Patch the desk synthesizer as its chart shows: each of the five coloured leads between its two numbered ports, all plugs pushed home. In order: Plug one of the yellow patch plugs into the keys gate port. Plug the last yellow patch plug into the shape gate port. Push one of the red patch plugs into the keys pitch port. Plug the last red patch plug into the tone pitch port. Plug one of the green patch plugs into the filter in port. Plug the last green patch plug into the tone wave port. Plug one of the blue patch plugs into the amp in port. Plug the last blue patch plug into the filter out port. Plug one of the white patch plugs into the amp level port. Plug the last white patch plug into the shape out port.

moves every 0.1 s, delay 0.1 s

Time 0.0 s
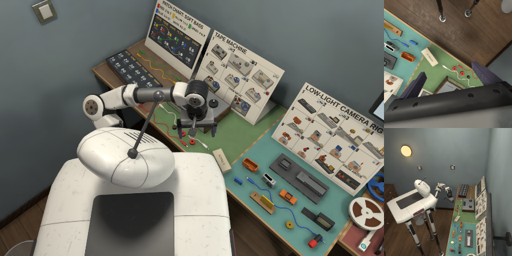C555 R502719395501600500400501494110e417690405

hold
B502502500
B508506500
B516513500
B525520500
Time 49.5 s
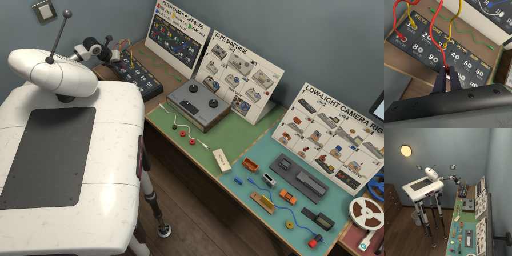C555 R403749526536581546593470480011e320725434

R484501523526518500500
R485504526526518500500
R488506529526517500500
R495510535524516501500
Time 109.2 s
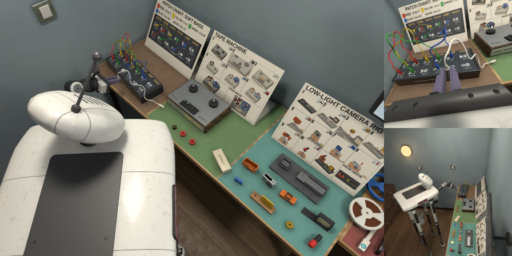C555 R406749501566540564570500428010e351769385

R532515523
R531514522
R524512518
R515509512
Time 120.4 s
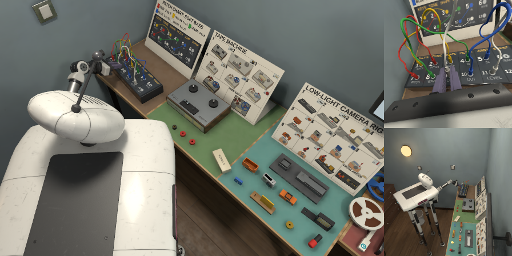C555 R400756534559549564574500432011e356755411

R507503507
hold
hold
hold
R501508499
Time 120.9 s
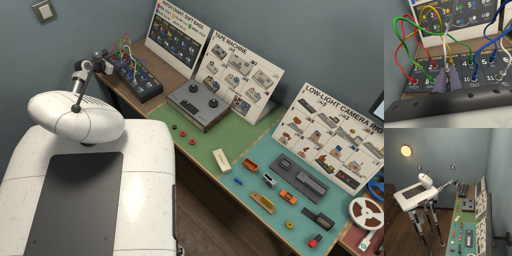C555 R401757536559549564574500433011e357755412

R502515499500500499500
R502515499
R501509500
R500507500
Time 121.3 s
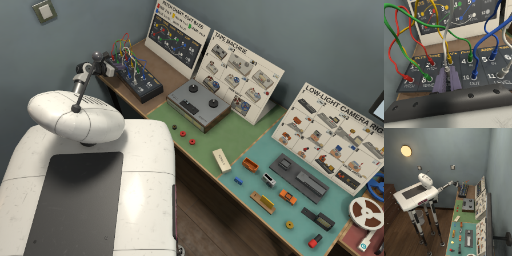C555 R402761536559548564574499433011e357759411

R500511500
R500518500
R501522500
R501519500
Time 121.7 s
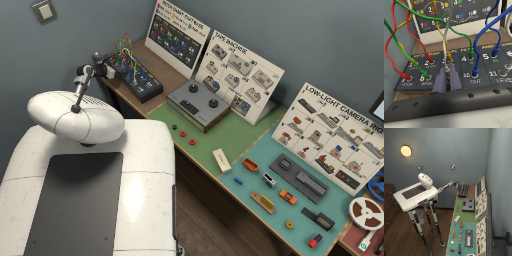C555 R401764536559547565574500433011e358761410

hold
hold
R502508501
R502503501496501502513
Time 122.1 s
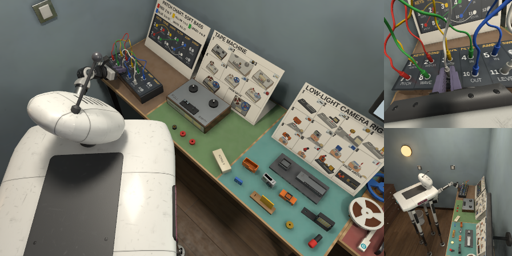C555 R401765536560546566574500433011e358762410

hold
R501502500
R501502500499500500500
hold
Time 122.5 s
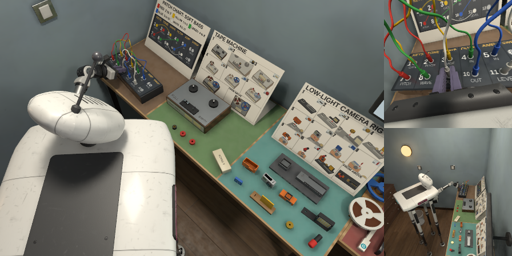C555 R402765536559548564574499432024e358761411

hold
R499499499
R494495494
R488490488500500500505
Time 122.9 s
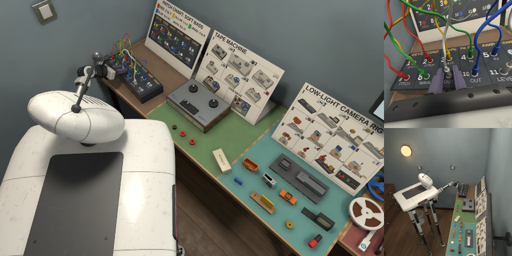C555 R401765535560548564574499432024e357760410

R482484482499501501500
R480481478498502502540
R475476473497504504540
R472472470496506505527
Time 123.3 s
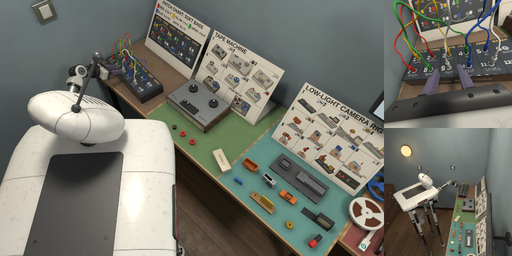C555 R393757526560551562572500431057e352756404

R472468469495507505500
R475466471494507505500
R480469476495506505500
R486474483497505504500
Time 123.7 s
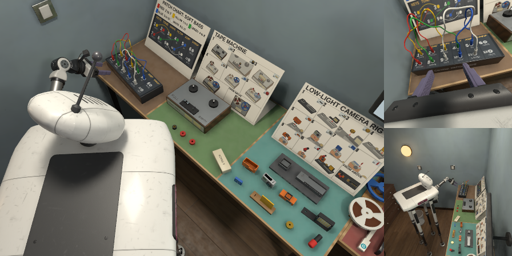C555 R383744514561560552565500424070e348745401

R493485491
R497494497499501501500
hold
hold
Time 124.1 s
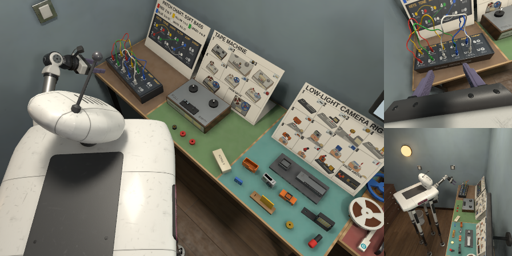C555 R381740512561562550564500423070e347742400

hold
hold
hold
hold
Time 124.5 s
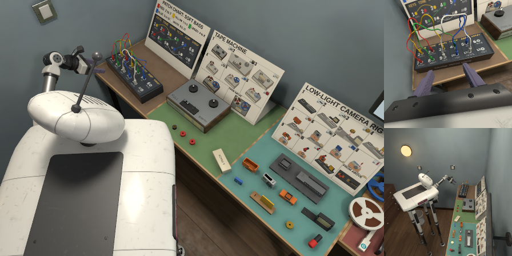C555 R381740512561562550564500423070e347742400

hold
hold
hold
hold
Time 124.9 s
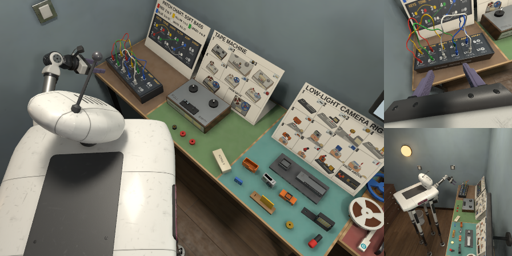C555 R381740512561562550564500423070e347742400

done
